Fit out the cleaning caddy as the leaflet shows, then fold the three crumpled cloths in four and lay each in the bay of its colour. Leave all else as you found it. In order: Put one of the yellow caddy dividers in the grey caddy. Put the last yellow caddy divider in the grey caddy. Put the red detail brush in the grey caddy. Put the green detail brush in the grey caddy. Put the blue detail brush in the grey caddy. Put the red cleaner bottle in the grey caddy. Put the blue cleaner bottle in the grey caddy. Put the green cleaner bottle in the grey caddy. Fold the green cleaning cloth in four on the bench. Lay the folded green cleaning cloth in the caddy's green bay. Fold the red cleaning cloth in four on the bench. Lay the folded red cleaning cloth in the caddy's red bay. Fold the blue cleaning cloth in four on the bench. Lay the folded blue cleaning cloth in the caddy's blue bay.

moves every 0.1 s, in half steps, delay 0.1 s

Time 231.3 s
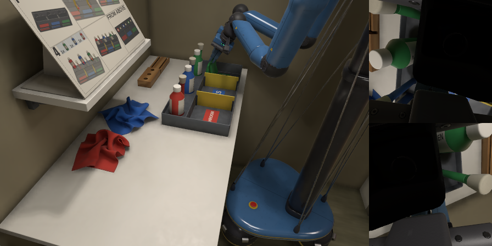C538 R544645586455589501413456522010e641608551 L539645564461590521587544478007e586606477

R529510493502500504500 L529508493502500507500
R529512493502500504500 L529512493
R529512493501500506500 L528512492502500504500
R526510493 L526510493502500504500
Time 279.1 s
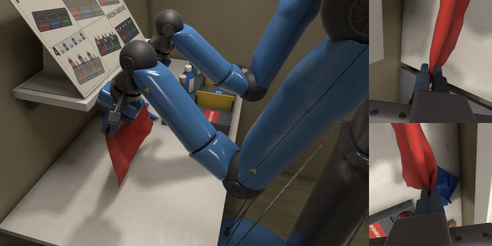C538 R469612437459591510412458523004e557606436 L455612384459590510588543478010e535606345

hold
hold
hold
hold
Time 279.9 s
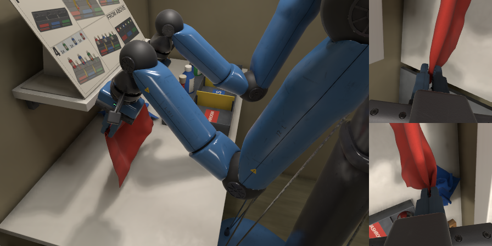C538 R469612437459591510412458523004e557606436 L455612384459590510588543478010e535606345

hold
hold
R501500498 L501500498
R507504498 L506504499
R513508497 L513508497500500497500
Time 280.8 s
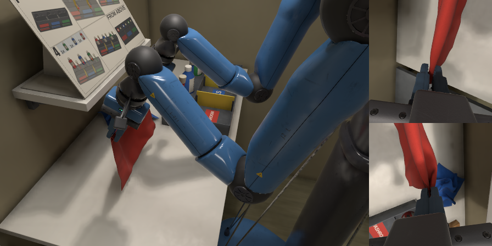C538 R473615436461591509411459522004e562607436 L459616383460591510588541478010e539607343

R553550487498500493500 L553550487496500492500
R554554485498500490500 L554554485498500490500
R553556487498500490500 L554556485498500490500
R553556487496500489500 L553556487498500490500
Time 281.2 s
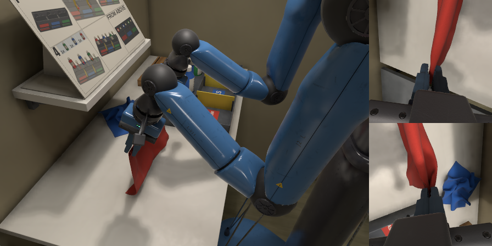C538 R484626433466594509409465523004e574609437 L471626380466594509591535477010e550609337

R553556487497500487500 L551556488498500490500
R553558487497500487500 L553558487497500487500
R551558488496500489500 L553558487497500487500
R553556489496500489500 L553556487497500487500
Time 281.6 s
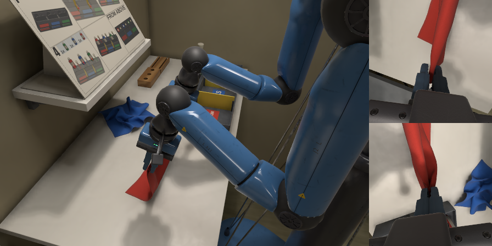C538 R496639430474596507407473524004e585609438 L482639377474596507593527477010e560609330

R553556487497500487500 L551556488497500487500
R553558487497500487500 L551556488497500487500
R549556488497500487500 L550556487496500489500
R547552490496500489500 L547554487496500489500
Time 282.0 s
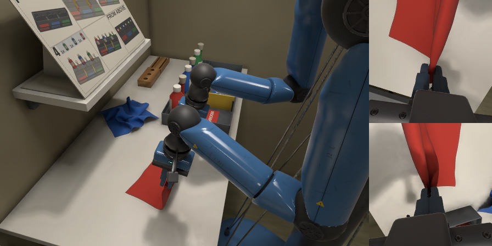C538 R507652427483598505405482524004e595608440 L494652374483598504595518476010e567608324

R545550490496500489500 L543550489499500489500
R542548490496500489500 L540546489499500489500
R539544491497500487500 L540546489496500489500
R536542491498500490500 L536544491498500490500
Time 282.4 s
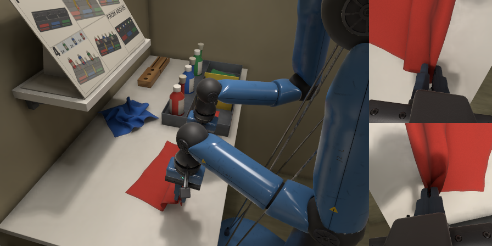C538 R517663425491600502404491525004e600607442 L504663371491600502597509476010e571607320

R532540493498500490500 L530540491498500490500
R526536493498500493500 L528534492499500492500
R519528495498500496500 L521528494499500494500
R515520497498500496500 L514520496
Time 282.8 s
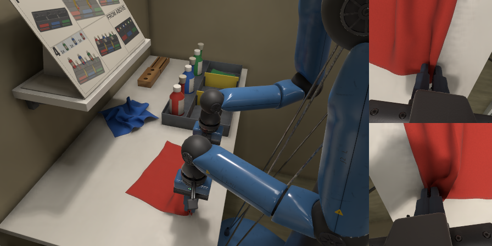C538 R524672423498600501403498525004e602607443 L511672369498600501597502476010e573606318

R510514498 L508512499500500497500
R506510499 L503508500
L500504500
hold
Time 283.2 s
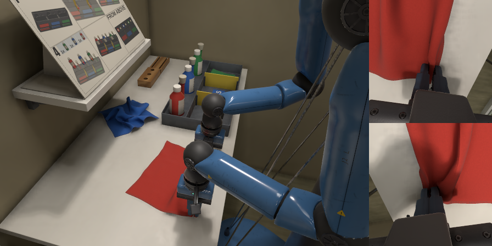C538 R526674423499600500403499525004e603606443 L513675369500600500597500476010e573606318

hold
R506508499500500497510 L500504500500500500503
R507508501500500497514 L500504500500500500508
R507506501
R507506501501498498518 L500504500500500500512
R506504499
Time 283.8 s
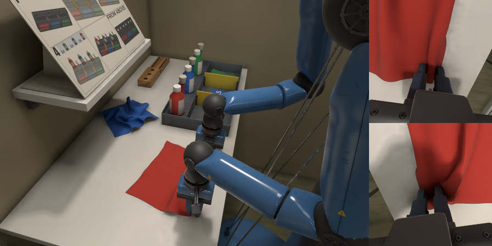C538 R527675423499600499403500525018e604606443 L513675369500600500597500476017e573606318

R506504499501500498508 L500504500498500499509
R506504499
R504504501501500498508 L500504500500500500508
R506502499
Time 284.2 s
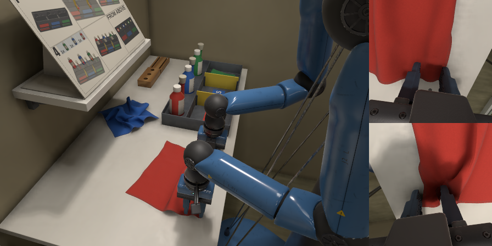C538 R528675422499600500403499524034e605606444 L513675369500600500597500476034e573606318

R506502499
R506502499
hold
R503502500
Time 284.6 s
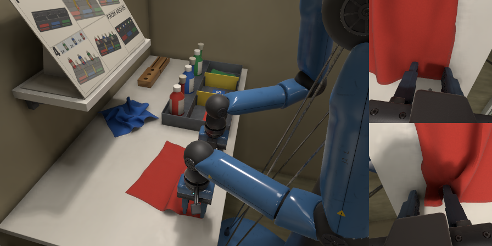C538 R529675422499600500403499524042e605606444 L513675369500600500597500476041e573606318

hold
hold
R499498502 L500498500
R497490503 L500492500
R492480506 L497480500
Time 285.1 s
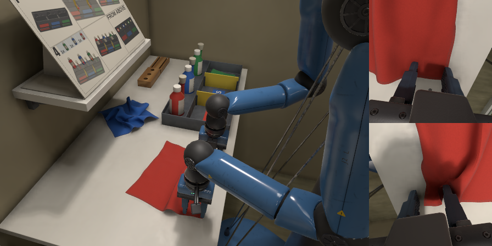C538 R529674422500600500403499524042e605606444 L513675369500600500597500476042e573606318

R485472508 L493468502
R474466512 L483464504500502500500
R464462515500502500500 L470462509
R453462519 L454462514
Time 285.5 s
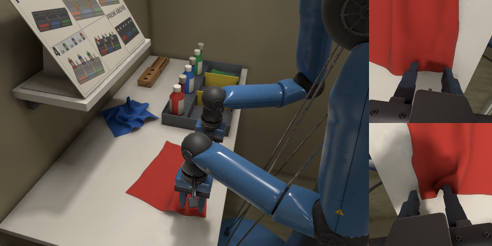C538 R525668424500600500403500525042e603606443 L510668370500600500597500475042e573606319

R445466522500502500503 L443462518500502500503
R440466525500502500500 L437464520
R443466525500502500500 L435468519498504499500
R448470522500502500500 L439470517
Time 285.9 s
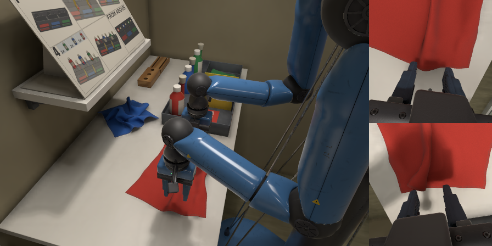C538 R513660430500600500404500526042e594608439 L498660374500600500597500474045e564609327

R456474518501502498500 L450474516500502500500
R469480513501502498500 L465480510
R480488509 L479488506
R492494504 L490494502
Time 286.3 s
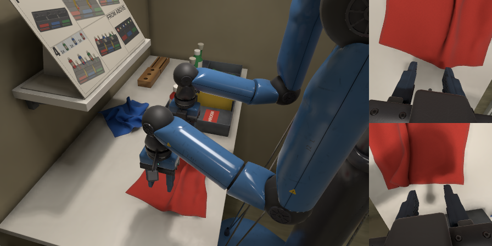C538 R504655433501600500404501528045e583609438 L488655376500600500596500472045e555609334

hold
R500500500
hold
hold
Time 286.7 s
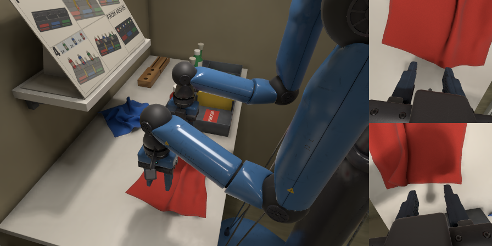C538 R504654433500600500404500528045e582609437 L487654377500600500596500472045e553609334

R498500499500498500500 L502500501500498500500
R494500498500494500500 L506500502500494500500
R490500497499488502500 L513500503500488500500
R485498496499482502500 L522500505500482500500
R480498493500474500500 L528500507502474501500
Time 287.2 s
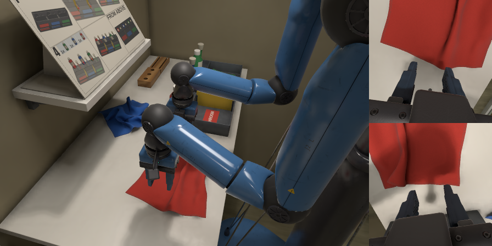C538 R502654433500600500403500523045e581609437 L488654377500600500597500477045e554609334

R475500492500470500500 L530500507502470501500
R474500491500468500500 L532500508500468500500
R474500491500468500500 L535500508501468498500
R472498493499466502500 L535500508501466498500
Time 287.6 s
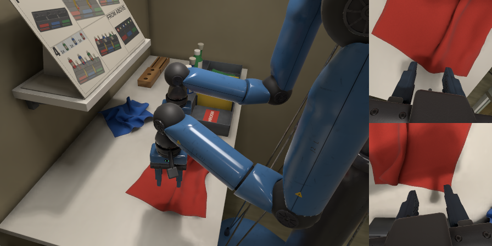C538 R497654432500600500400500501045e576609437 L495655379499600500600501499045e558609331

R474500494497466500500 L534500510500466500500
R475500492498468499500 L534500510500468500500
R474500491500468500500 L534500510503468500500
R475500490500468500500 L532500508503468500500
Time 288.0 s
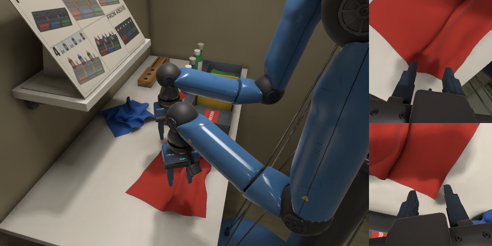C538 R491654430501600499403500476045e569608437 L502654381499600501597501524045e561609328

R478500489499468502500 L529502511500468500500
R483502486499468502500 L526504516500468500500
R486504483500466500500 L522506521501466498500
R488508480498466499500 L519506524501466498500
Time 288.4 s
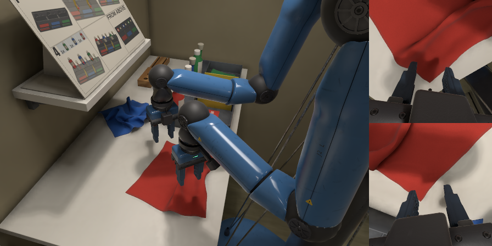C538 R486655427501600498412500453045e565608436 L509655383498600501588501547045e563608325

R489508478498468499500 L516508524502468501500
R489508478500468500500 L516508524502468501500
R489506478500468500500 L516508524500468500500
R492508478500468500500 L516508524500468500500
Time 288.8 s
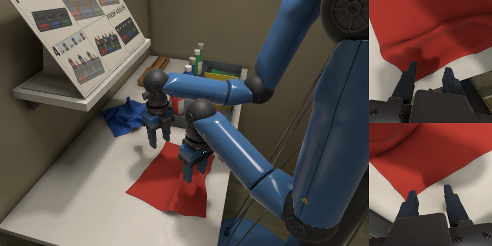C538 R484657423502600498427500432045e561607435 L513657389498600502573501568045e562609325

R492508478500468500500 L516508524502468501500
R489508478497468500500 L515506526502466501500
R489506478497468500500 L515506526501466498500
R491506480500470500500 L516508524501470498500
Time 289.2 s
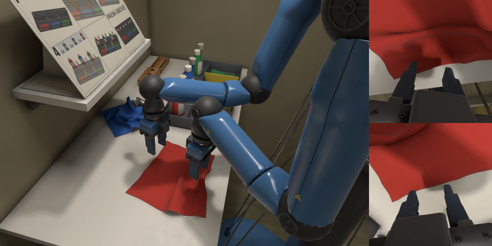C538 R482658418503600499446500416045e558606433 L516659394497600501554501584045e560609326

R494506482500472500500 L515508520500474500500
R496504486500478500500 L511504515500480500500
R496504492500486500500 L507502511502486501500
R497502495
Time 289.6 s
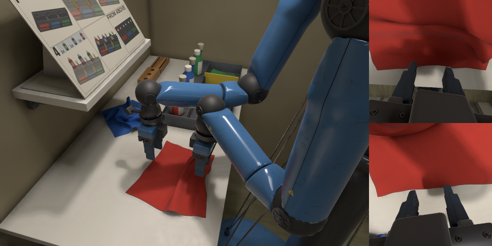C538 R480660414503600499464500407045e556605432 L519660399497600501536501593045e558609328

L502500501500498500500
hold
hold
L500500500
R502504501 L500506500501498498500
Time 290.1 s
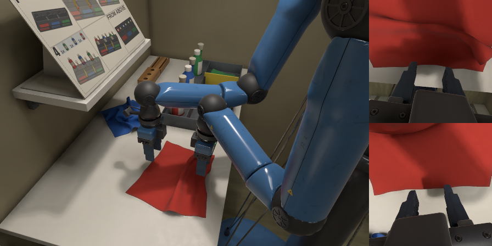C538 R480660413503600499467500406045e556605432 L520660399496600501533500594045e558609328

R502512501500502500500 L500512500501496498503
R500522500502506501500 L498522499498494499500
R500530500500508503500 L497530500498490499500
R500536500500508503500 L497536500500488497500
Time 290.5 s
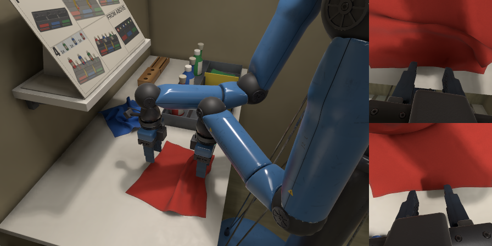C538 R480663413503600499465500406045e556605432 L520663399497600501530500595047e558609328

R502540501500508503500 L500538500500490497500
R500536500502508504500 L500534500500492497500
R500530500 L500530500500494497500
R500522500 L500522500
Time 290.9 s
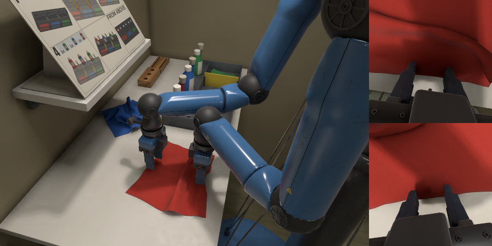C538 R480671414501600500459500409045e557606432 L519671399499600500523500597048e558609329

R500516500 L500516500
R500510500 L500512500
R500506500500502500500 L500508500
R500504500500502500497
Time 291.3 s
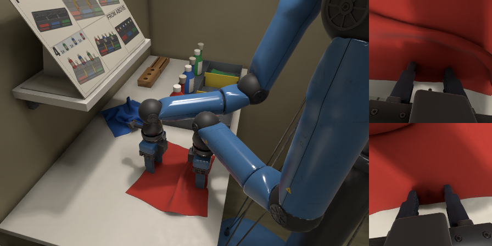C538 R480675414500600500459500409045e557605432 L519675399500600500521500598048e558609330

R500504500500500500496
R500504500500500500509
hold
hold
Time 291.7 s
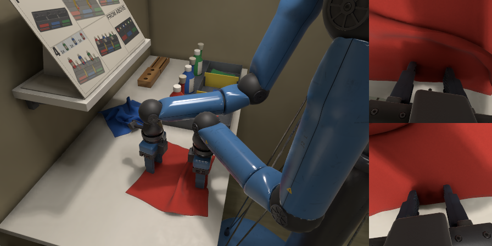C538 R480675413500600500458500409041e556605432 L519675399500600500521499598048e558609330

hold
hold
hold
hold
R502504501498500499497 L500506500499500502497
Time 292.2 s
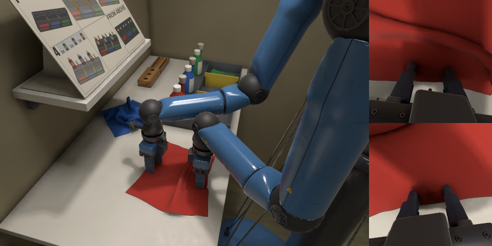C538 R479675413500600500458500409044e557605432 L519675399500600501521499598048e558609329

hold
hold
hold
L498506499497500500497
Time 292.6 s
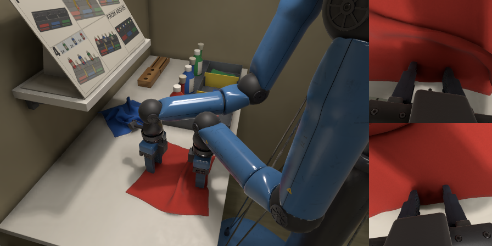C538 R480675413500600500458500409041e556605432 L519675400500600501521499598045e558609329

hold
L500506497499500502497
hold
R500504500500500500497 L500506497498500499497
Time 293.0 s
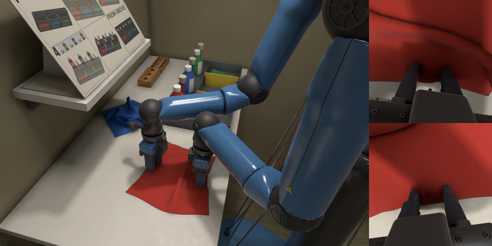C538 R480675413500600500458500409041e556605432 L519675400500600501521499598040e557609330

hold
L498506496497500500497
hold
R502504501500498500497 L500506497499500502500
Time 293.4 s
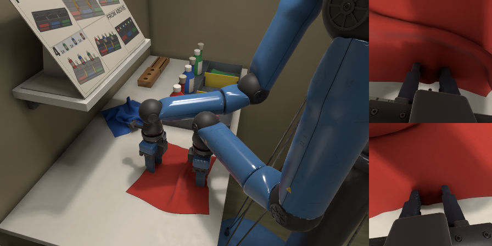C538 R480675413500600500458500409038e557605432 L519675400501600500521499598034e557609330

hold
R500504500500500500497
hold
R500504500501500498497 L500506497497500500497
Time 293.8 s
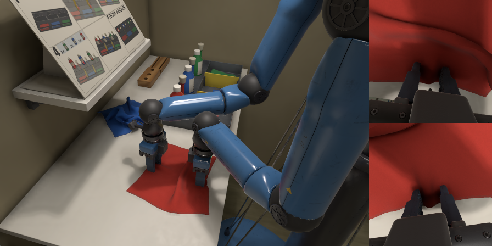C538 R480675413499600500458500409032e557605432 L519675400500600501521499598034e557609330

hold
R500504500498500499497
hold
R502504501500500500500 L500506497499500502497
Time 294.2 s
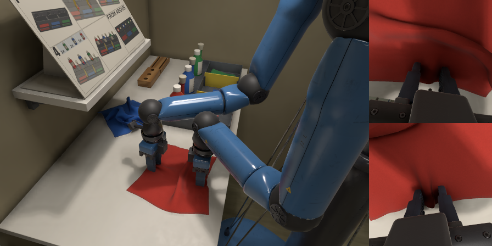C538 R479675413500600500458500409027e556605432 L519675400500600500521500598032e557609330

L500506497499500502497
hold
L500506497498500499497
hold
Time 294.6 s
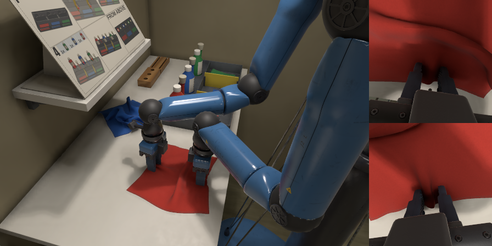C538 R480675413500600500458500409027e557605432 L519675400500600501521499598026e557609330

hold
R502504501500500500497 L498506496499500502497
hold
L501506496499500502497
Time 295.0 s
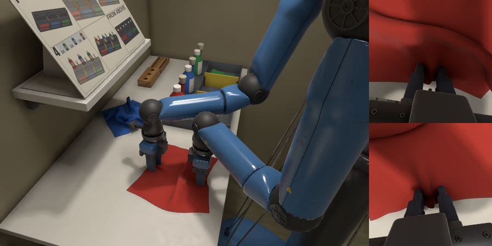C538 R480675413499600500458500409027e557605432 L519675400500600501521499598024e557609330

hold
R500504500501500498497 L500506497497500500497
hold
R500504500500500500497
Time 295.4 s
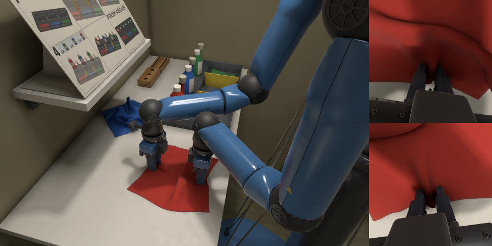C538 R480675413500600500458500409021e557605432 L519675400500600501521499598018e558609330

hold
R502504501498500499497 L500506497499500502497
hold
R500504500500500500497 L501506496498500499497
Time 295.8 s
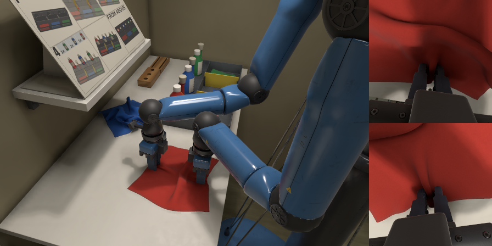C538 R480675413500600500458500409015e557605432 L519675400500600501521499598016e557609330

hold
R500504500500500500497 L500506497497502500497
hold
R502504501500500500497 L500506497500500500497
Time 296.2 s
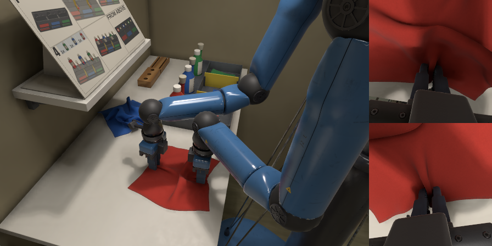C538 R479675413500600500458500409011e557605432 L519675400500600500521500598011e557609330

hold
L500506497499500502497
hold
hold
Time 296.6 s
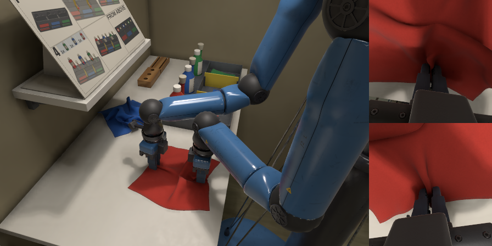C538 R480675414499600500458500409010e557606432 L519675400500600500521500598008e557609330

R500504500
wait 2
R499496502 L501500496498502499500
R499488502501498498500 L502492494498504499500
R497476503 L505478494500508500500
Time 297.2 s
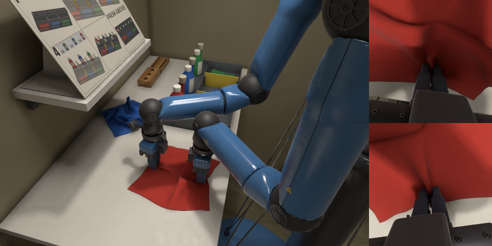C538 R479674414500600500458500409010e557606432 L520674399500600500522500598007e558609330

R495462503500496500500 L511464493500510500500
R493452505 L514452493500514500500
R494446508500498500500 L512448492499516502500
R494446511497502500500 L507446488499518502500
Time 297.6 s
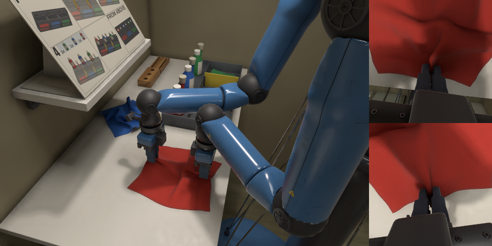C538 R478666415500600500460500408010e556605432 L522666398500600500531500595006e559609327

R496448515497508500500 L503448484497522500500
R498452522497516500500 L497450479496526502500
R498452524496522502500 L492452475495530503500
R500454528495530503500 L487454471493532505500
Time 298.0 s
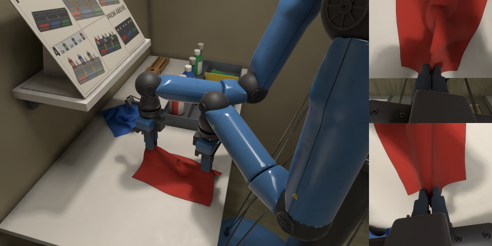C538 R477654418499600498452498412010e556605433 L522654394498600498547502588006e560609325

R501456530493534505500 L482456472492532504500
R503462528493534505500 L478462474492532504500
R503468528496534505500 L471468479493534505500
R502476525496534505500 L461476481495534506500
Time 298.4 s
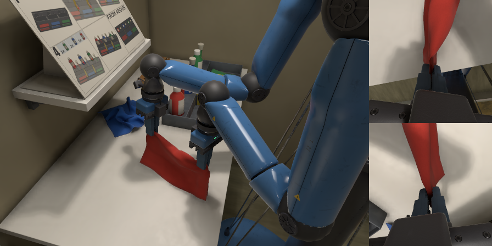C538 R478645425494600494432491427010e558606435 L517645388494600494568508573006e560609325

R504484524496534505500 L454482483496534505500
R505488522496534505500 L450488485496534505500
R505490519498534506500 L449492489496534507500
R505492519498534506500 L448492491496534507500
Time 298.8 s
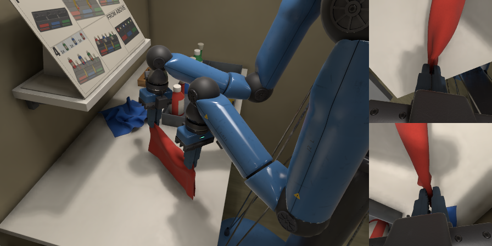C538 R479641430488599493416487448010e561607437 L507642384489599494584512553005e560609327

R506492521498534506500 L445490491496534507500
R506492521498534506500 L446492489498534506500
R505494519499534504500 L448492491498536506500
R506494518499534504500 L447492495498536506500
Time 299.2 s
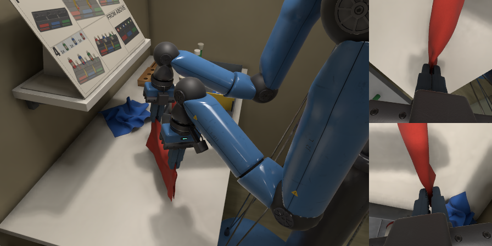C538 R480640434482598495406482472009e565608437 L495640382483598496594517529005e558609330

R506494515499532504500 L446496497498534506500
R508498512499534504500 L445498504499534507500
R508500509501534506500 L444500508499534507500
R511502506501534506500 L444502511501534506500
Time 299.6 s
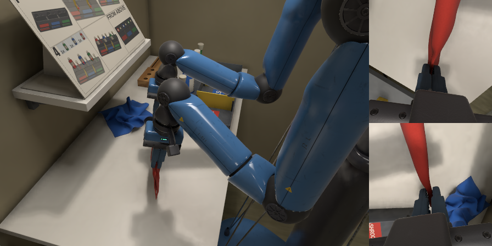C538 R481639438478598500402478497009e569608437 L483639382478598500598522503005e554609334

R510504503499534504500 L446502512501534506500
R510502503502534504500 L446502512501534506500
R510502503502534504500 L446502512501534506500
R510504503500530503500 L449500512502532504500
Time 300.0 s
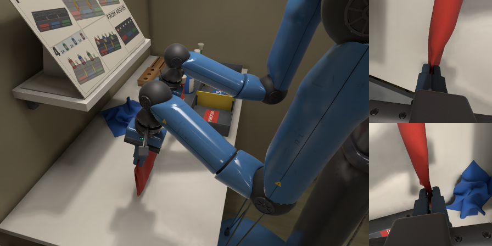C538 R484639439475597507406475522009e573609437 L471640385475597506594525478005e548609338

R509502502500526503497 L458500510500526503500
R506500502500518503500 L471502507500518503500
R504500501500512503500 L483500504500512503500
L493500502
